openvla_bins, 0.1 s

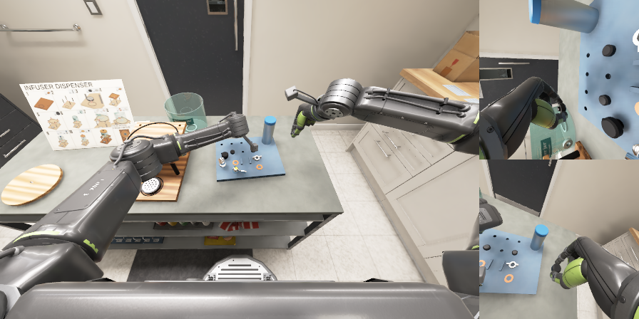R 195 -102 570, -17 59 79, 20 -76 61, 8, tips 16 30 124, 16 61 126, 6 45 63, -10 43 56, -22 41 51. L -60 -121 731, -58 23 78, -48 67 -56, 8, tips 15 -30 124, 15 -63 126, 6 -44 66, -10 -42 59, -22 -41 53. Base. Head 0 52. Camera 602, 0 -62 -78

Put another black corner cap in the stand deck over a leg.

122 121 132 128 120 117 0 128 128 128 128 128 128 128 128 128 128 128 128 128 128 128 129 130 120 116 141 122 0 128 128 128 128 128 128 128 128 128 128 128 128 128 128 128 128 128 128 128 128
